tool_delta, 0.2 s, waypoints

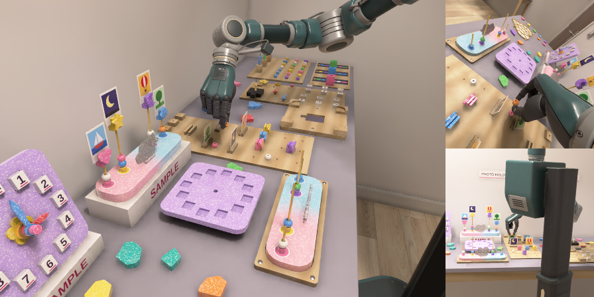R 6 342 697, 0 100 1, -25 1 -97, 4, tips 16 32 125, 16 59 126, 7 45 66, -10 42 59, -22 40 53. Base. Camera 1255, 0 52 86, 100 -1 0

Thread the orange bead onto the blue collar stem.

R511496493500504507496t500507498i501494498m500500500r500499501l500500500 B500500500
